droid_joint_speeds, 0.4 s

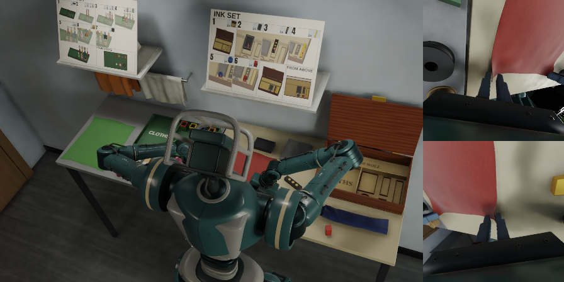R joints 92 22 -127 115 80 -32 91, 311 2 25, -11 41 -91, -1 -91 -41, 13. L joints 47 72 -77 119 88 -60 39, 314 228 24, -10 -41 -91, 0 -91 41, 13. Torso joints 430. Base. Camera -568 -419 1512, 56 36 -75, 39 -91 -15

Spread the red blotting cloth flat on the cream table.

[0.14, 0.06, 0.03, 0.11, 0.07, -0.12, 0.00, 0.86, 0.07, 0.11, 0.06, 0.10, 0.01, -0.09, 0.05, 0.85, 0.000, 0.000, 0.000, 0.000]
